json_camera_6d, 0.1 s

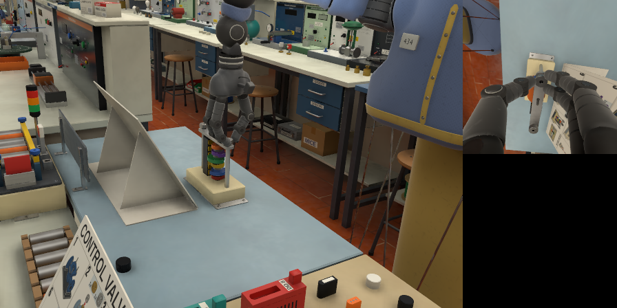R -5 -47 1156, -2 93 37, -83 19 -52, 14, tips 0 -19 176, 15 17 178, -15 17 178. Base. Camera 567, 3 -93 -37
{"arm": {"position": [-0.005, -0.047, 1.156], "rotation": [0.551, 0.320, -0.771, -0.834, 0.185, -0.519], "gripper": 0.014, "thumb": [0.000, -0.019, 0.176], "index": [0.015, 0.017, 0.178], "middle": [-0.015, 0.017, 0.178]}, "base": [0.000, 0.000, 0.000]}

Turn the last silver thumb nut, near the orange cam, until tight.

{"arm": {"position": [-0.005, -0.049, 1.156], "rotation": [0.565, 0.316, -0.762, -0.824, 0.192, -0.532], "gripper": 0.017, "thumb": [0.000, -0.021, 0.176], "index": [0.015, 0.020, 0.178], "middle": [-0.015, 0.020, 0.178]}, "base": [0.000, 0.000, 0.000]}
